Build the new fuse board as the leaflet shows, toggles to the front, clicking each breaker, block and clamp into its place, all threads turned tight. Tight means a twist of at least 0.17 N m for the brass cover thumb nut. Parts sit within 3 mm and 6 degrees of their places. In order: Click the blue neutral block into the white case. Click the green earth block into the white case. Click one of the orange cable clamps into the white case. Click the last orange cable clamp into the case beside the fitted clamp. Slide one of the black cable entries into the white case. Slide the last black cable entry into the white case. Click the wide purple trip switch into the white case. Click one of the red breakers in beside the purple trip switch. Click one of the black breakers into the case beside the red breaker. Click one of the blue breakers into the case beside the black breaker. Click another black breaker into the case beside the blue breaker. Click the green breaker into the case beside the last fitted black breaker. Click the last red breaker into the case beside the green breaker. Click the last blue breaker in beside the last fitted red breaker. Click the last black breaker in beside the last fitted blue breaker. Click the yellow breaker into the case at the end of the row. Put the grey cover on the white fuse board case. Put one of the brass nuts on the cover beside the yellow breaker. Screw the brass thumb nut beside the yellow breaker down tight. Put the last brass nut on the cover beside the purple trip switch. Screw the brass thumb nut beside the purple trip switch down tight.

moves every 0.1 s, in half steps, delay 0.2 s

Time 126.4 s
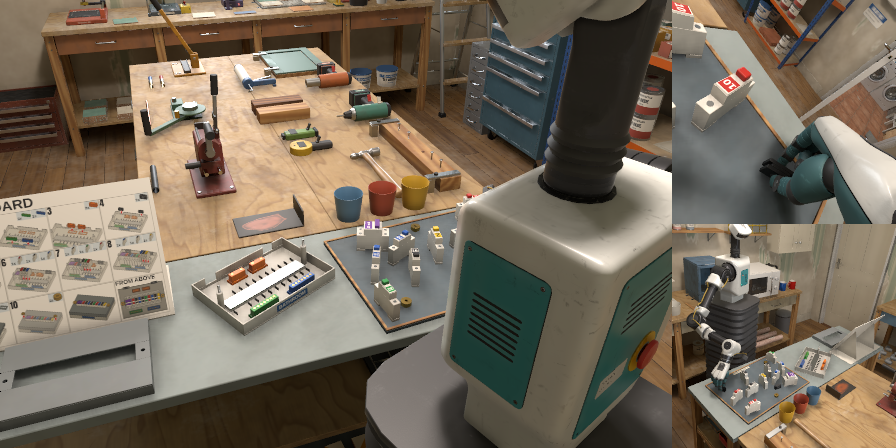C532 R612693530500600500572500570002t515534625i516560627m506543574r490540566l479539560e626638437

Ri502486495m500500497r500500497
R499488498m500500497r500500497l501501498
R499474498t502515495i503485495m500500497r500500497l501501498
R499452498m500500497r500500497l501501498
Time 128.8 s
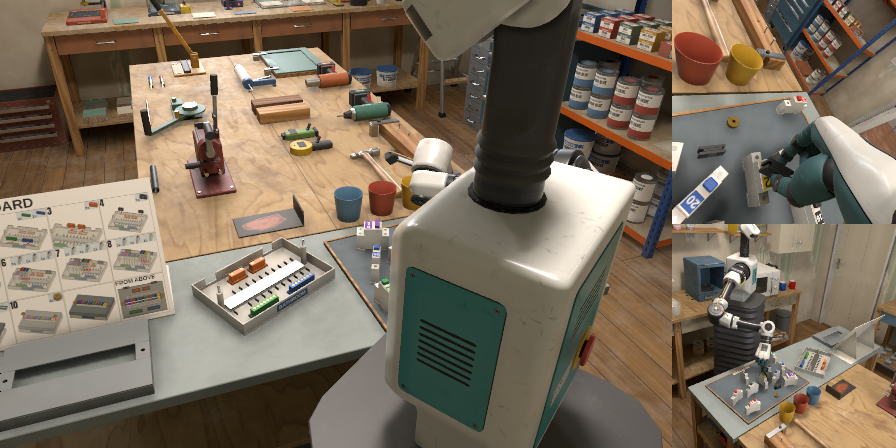C532 R550670535500600500551500586002t515535624i517559626m506545562r490543556l478541551e603617459

B505509520
hold
hold
Rt503515495
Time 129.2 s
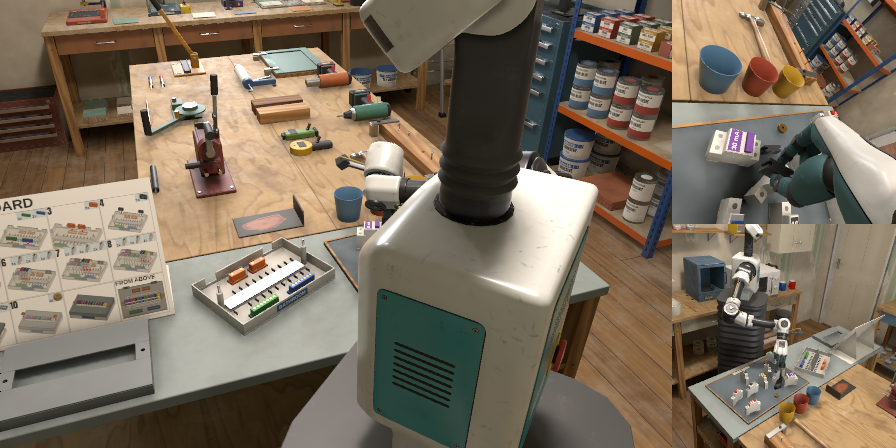C532 R528670533500600500543500590002t515535624i517559626m506545562r490543556l478541551e584617463

hold
hold
hold
hold
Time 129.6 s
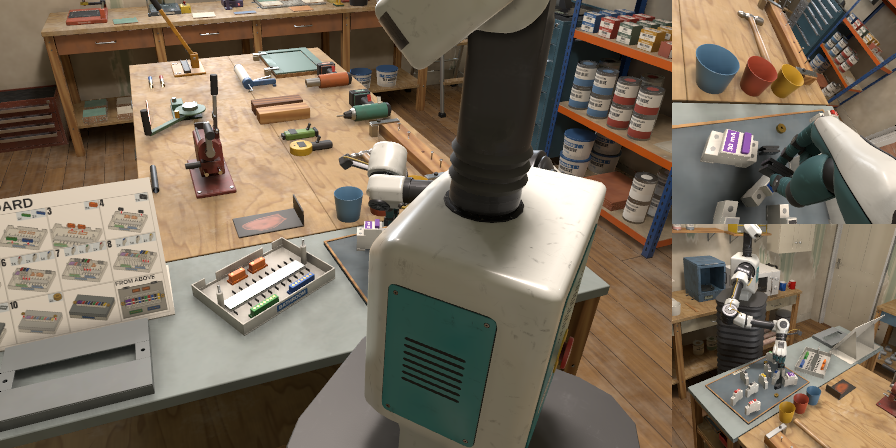C532 R529670534500600500543500590002t516535624i517559626m506545562r490543556l478541551e584617463

hold
R497498500
R481498494500494500500
R458498488500486500500
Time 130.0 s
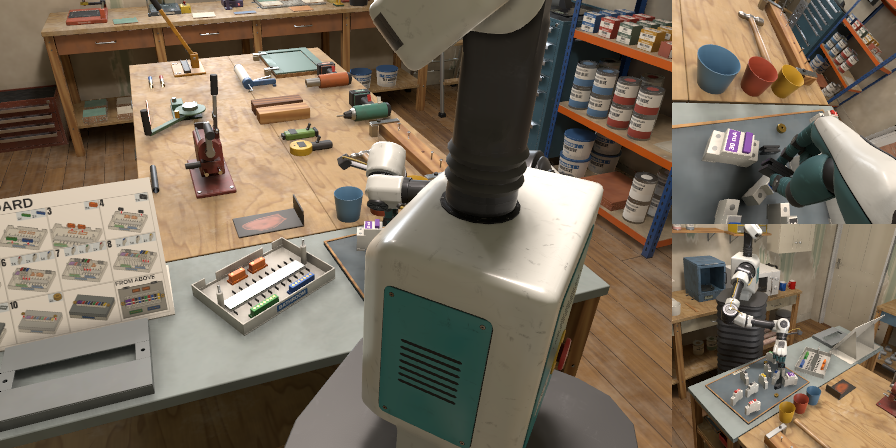C532 R529670534500600500543500590002t516535624i517559626m506545562r490543556l478541551e584617463

R426498482500476500500
R401500477500468500500
R383500473500462500500
R377502472502460499500
